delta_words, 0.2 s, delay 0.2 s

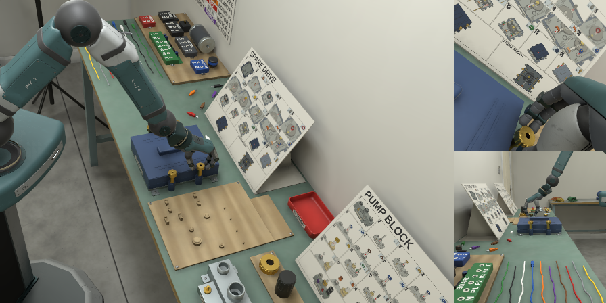R 47 1038 1075, 6 100 4, 96 -7 28, 28, tips 15 26 125, 24 69 126, 7 69 126. Base. Camera 1109, 8 67 74, 99 -12 0

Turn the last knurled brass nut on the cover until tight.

R right 2 up 4 away 1 tipnear 7 ccw 6 tipleft 8 close 1t500500500i500500500m500500500
